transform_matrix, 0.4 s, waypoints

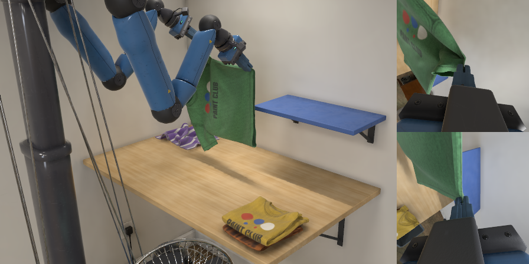R 580 -199 468, 69 -12 -72, 73 5 69, 3. L 622 103 537, 71 -33 -61, 68 14 72, 3. Base. Camera -615 -1298 815, 61 71 -34, 75 -66 -4
right matrix: 0.045 0.726 0.686 0.580 0.992 0.051 -0.119 -0.199 -0.121 0.685 -0.718 0.468; gripper: 0.003
left matrix: 0.151 0.684 0.714 0.622 0.931 0.144 -0.334 0.103 -0.331 0.715 -0.615 0.537; gripper: 0.003
base: 0.000 0.000 0.000

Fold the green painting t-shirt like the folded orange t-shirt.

right matrix: 0.045 0.726 0.686 0.596 0.992 0.051 -0.119 -0.198 -0.121 0.685 -0.718 0.465; gripper: 0.000
left matrix: 0.144 0.678 0.721 0.656 0.931 0.154 -0.331 0.102 -0.336 0.719 -0.609 0.537; gripper: 0.000
base: 0.000 0.000 0.001
